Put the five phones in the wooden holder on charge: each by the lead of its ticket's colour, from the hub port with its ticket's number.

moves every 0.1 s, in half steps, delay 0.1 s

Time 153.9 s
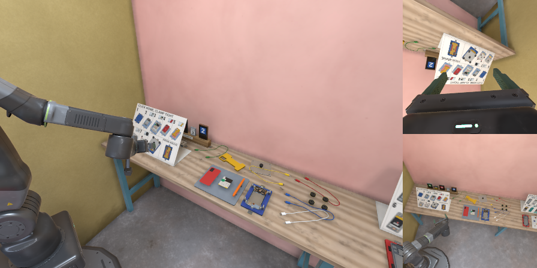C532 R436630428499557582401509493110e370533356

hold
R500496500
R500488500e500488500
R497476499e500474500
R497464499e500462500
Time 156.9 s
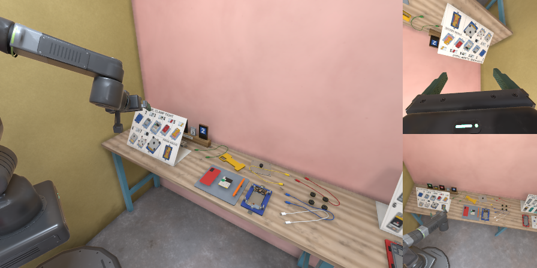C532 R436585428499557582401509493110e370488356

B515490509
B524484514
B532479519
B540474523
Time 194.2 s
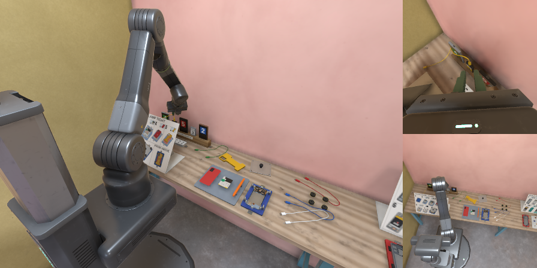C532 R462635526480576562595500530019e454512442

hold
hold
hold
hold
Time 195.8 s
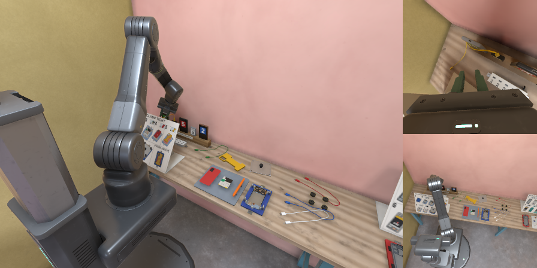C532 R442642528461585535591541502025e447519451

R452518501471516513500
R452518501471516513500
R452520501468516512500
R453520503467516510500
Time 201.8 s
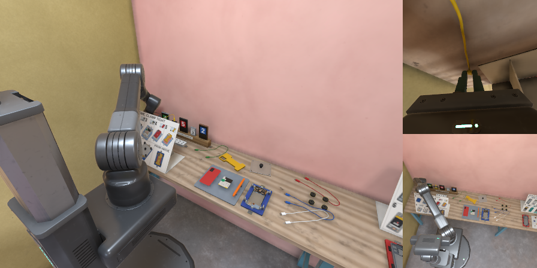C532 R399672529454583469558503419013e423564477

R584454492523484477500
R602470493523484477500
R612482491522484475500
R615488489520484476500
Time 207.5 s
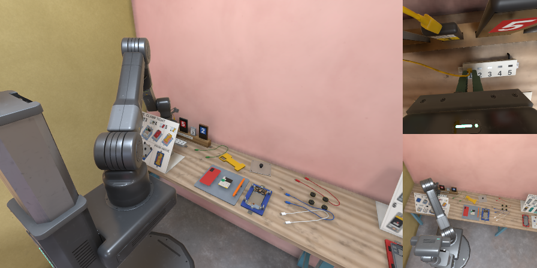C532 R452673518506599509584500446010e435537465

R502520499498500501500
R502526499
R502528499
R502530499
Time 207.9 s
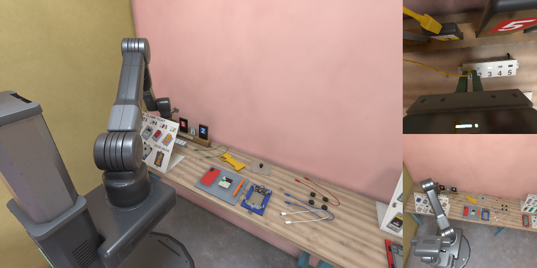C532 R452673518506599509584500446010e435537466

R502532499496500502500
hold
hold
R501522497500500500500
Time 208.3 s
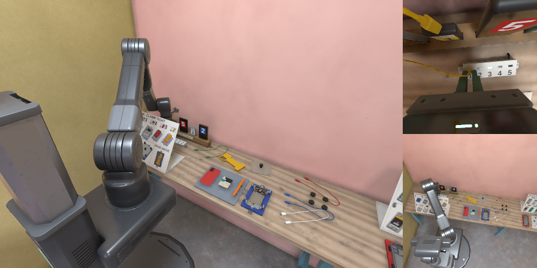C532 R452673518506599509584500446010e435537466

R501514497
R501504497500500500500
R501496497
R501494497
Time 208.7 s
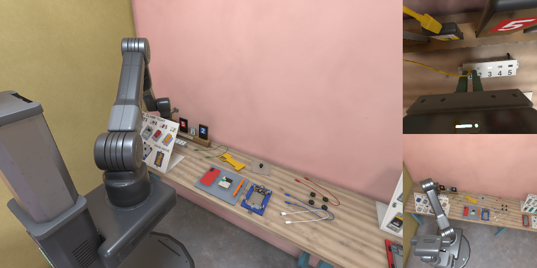C532 R452673518506599509584500446010e435536465

hold
R501494497502500499500
hold
hold
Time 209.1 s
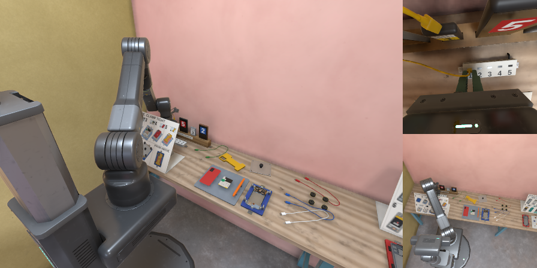C532 R452673518506599509584500446010e435536465

R501502497
R502508499
hold
R501506497500500500510
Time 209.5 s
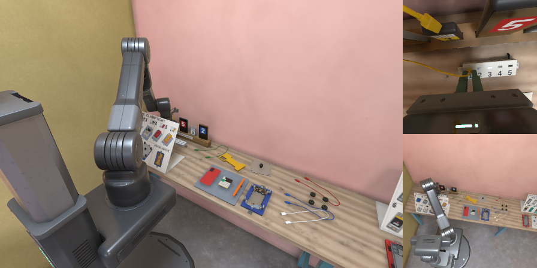C532 R452673518506599510584500446010e435536465

R501504497500500500506
R501500497
hold
R501498497
R501488497498500501500
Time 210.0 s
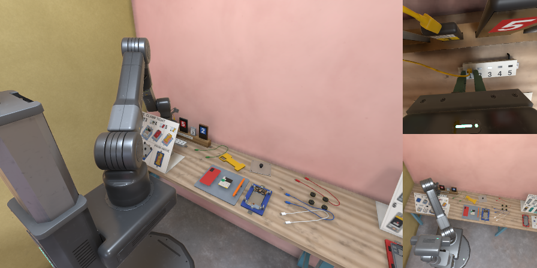C532 R452673518506599510584500446016e435536465

R501476497494500502500
R499458498492500506500
R499440498490500507500
R501426497492500506500
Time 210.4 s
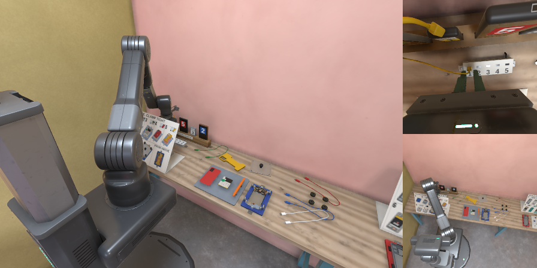C532 R452668518504600506584500446016e436534463

R502420499495500504500
R499436498
R499458498498500501500
R499480498
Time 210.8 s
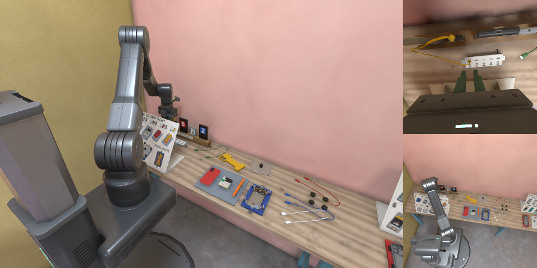C532 R452653518501600502584500446016e437525457

hold
hold
R512500488498502501506
R526500474494504502500
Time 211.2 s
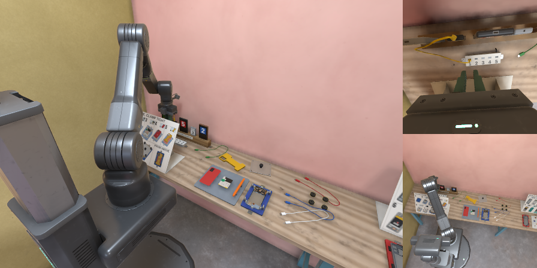C532 R452650518501600501584500446016e438524456

R544500455492508506500
R560502437490512507500
R570504426488512507500
R575504422486514508500
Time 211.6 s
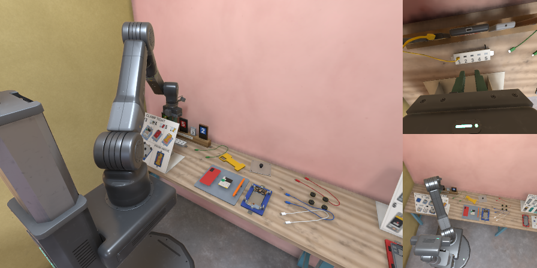C532 R461651509497600495581499441022e444522454

R578502423486514508500
R577502421486514508500
R575504422486514508500
R575504422488514507500
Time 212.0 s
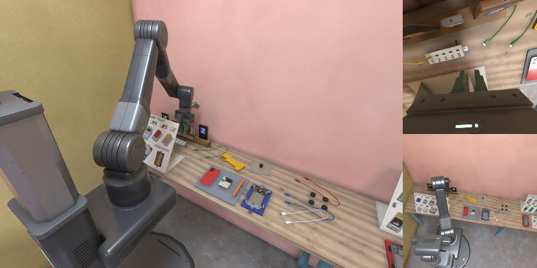C532 R478652492489598486574498433022e456521451

R575504422488514507500
R575504422490514507500
R573506423490514507500
R573506423490514507500
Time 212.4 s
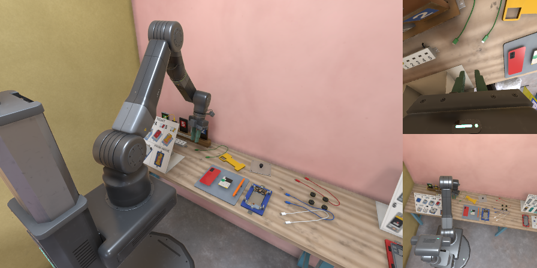C532 R495653475482596479567497426022e470521447

R573506423492514508500
R574506424492514508500
R573506423492512506500
R571506423493512505500
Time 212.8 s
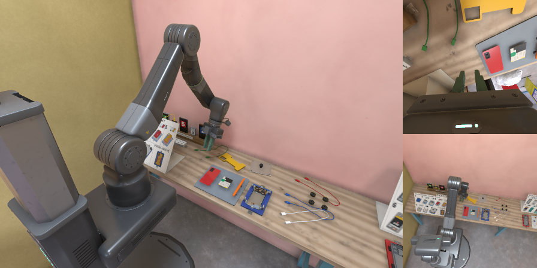C532 R511655459473593476558496419022e485523441

R572504425496514506500
R573504423496514506500
R573504423496512506500
R572504425496512506500
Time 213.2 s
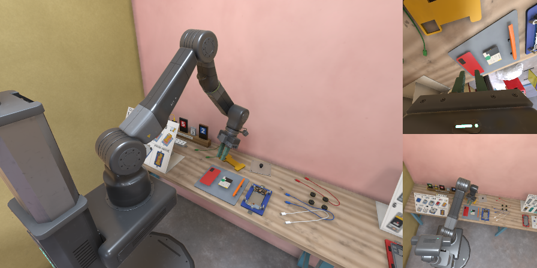C532 R530656440465590475549495413022e503528430

R570504424497514503500
R570502424497514503500
R571502423498512505500
R571502423500512504500
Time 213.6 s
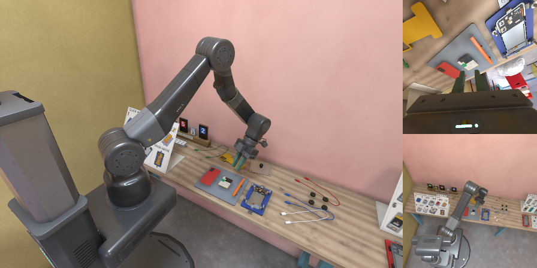C532 R544657425460589477541496409022e513532422

R571502423499512503500
R570502424499512503500
R570502424501512502500
R570502424501512502500
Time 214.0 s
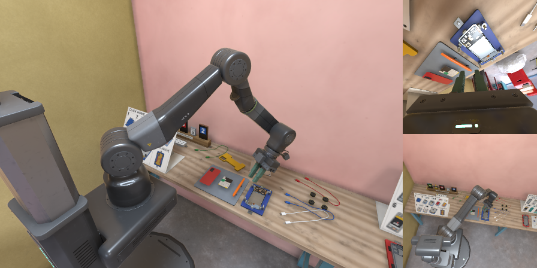C532 R560658408454587481532497405022e524539410

R570504424501512502500
R570508426501512502500
R570514426502512499500
R569518427502512499500
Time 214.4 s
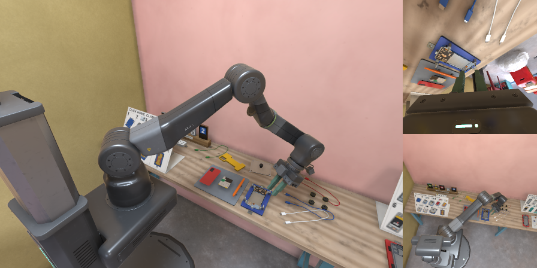C532 R579660389451586487522498402022e536552395

R563524429502512499500
R555528437502510499500
R541522454500508500500
R525514472499506498500
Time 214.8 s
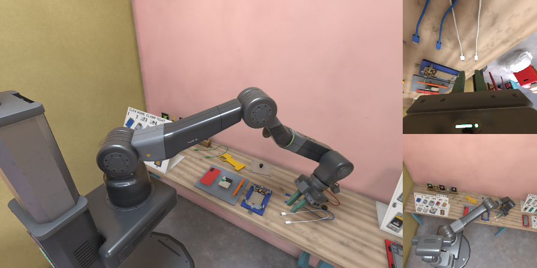C532 R591664376450586493515500401022e542564387

R510506489
hold
R497498499
hold
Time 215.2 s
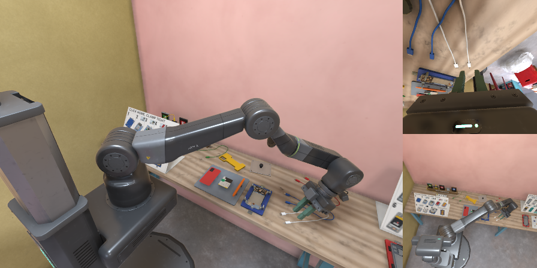C532 R595667373450587494512500401022e544570385

hold
hold
R496498502
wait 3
R494502501
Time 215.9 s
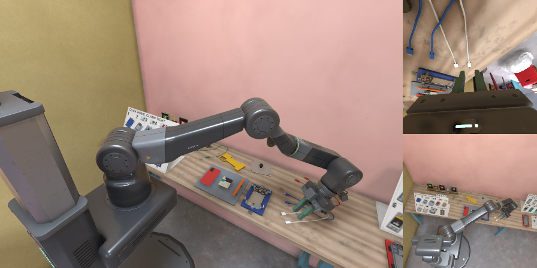C532 R595667373450587494512500401022e544569385

R491510500
R487520499
R482528499
R480530500502500499500
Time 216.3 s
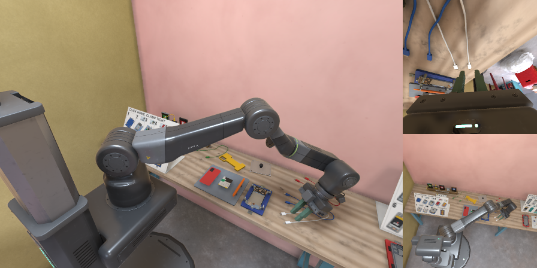C532 R593670373450587494512500401022e544570385

R482530499
R486526497
R488522498
R491516500
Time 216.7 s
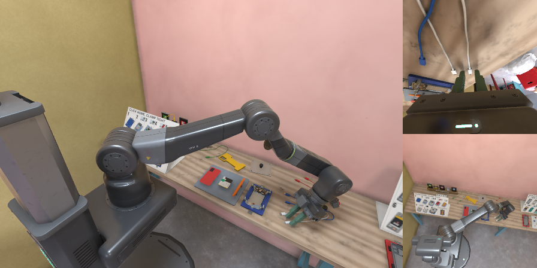C532 R589677372451587494512500401022e544571385

R494508501500500500500
R496502500
R496502500500500500478
hold
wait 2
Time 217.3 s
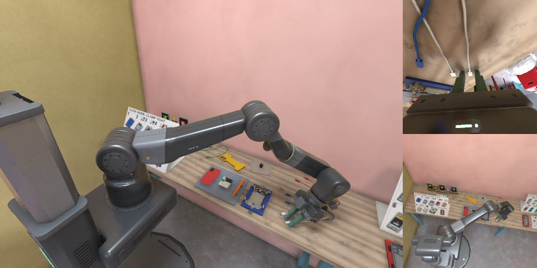C532 R589678372451587494512500401022e544572385

hold
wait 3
R500496500
R503490501
R508480503501500497500
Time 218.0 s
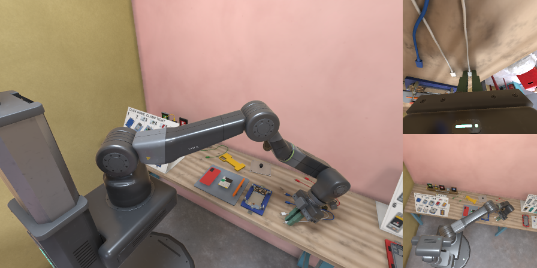C532 R589678372450587494512500401009e544572385

R512472503502498495500
R517462504501498493500
R521454504500498491500
R527444506500498491500
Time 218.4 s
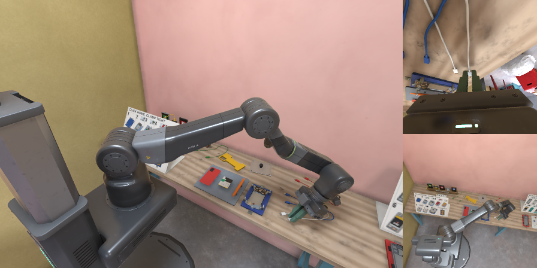C532 R592673373453588495513501401009e543568385

R527438508500496491500
R529428507502496488500
R532420508501496487500
R533410510501496487500
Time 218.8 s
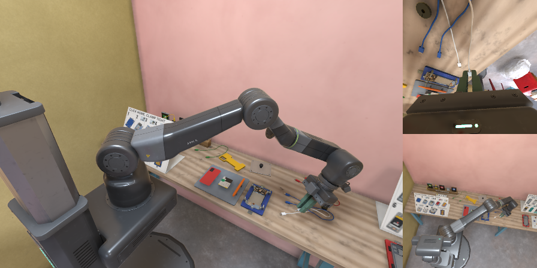C532 R599660375460592494515500401009e541561386

R529404511503496486500
R524398511502496484500
R522396510502494484500
R517396510503494486500
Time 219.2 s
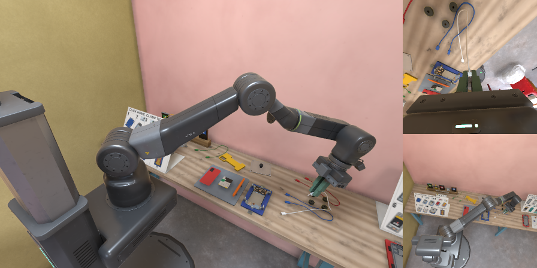C532 R606639377471595494518499402009e536549387

R511396510503496486500
R507394512501496487500
R503394512501496487500
R500394511503494486500
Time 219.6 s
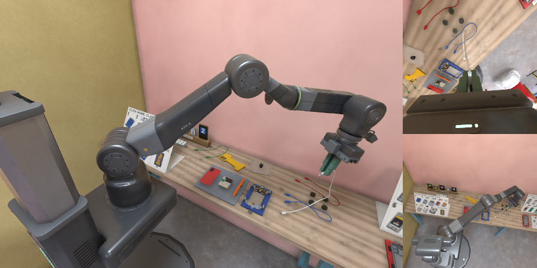C532 R609616380482598494522498402009e529537387

R496394511503494486500
R493400509501496487500
R493410509502496488500
R494420507502496488500
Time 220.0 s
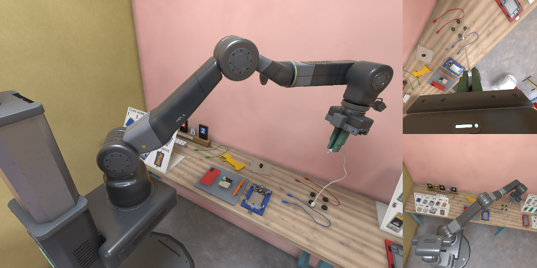C532 R609593382492600495526497403009e521526387

R494428507500498491500
R493436505500498491500
R495446504501498493500
R494456502501498493500
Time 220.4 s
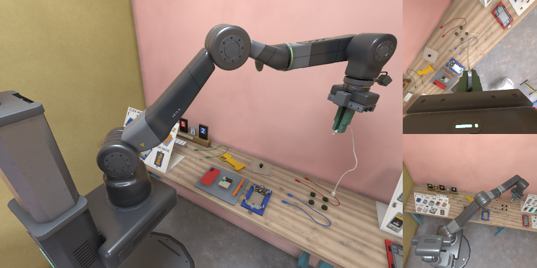C532 R608578384500600496528496404009e515520387

R494464502
R494474502500498496500
R498484501
R498490501
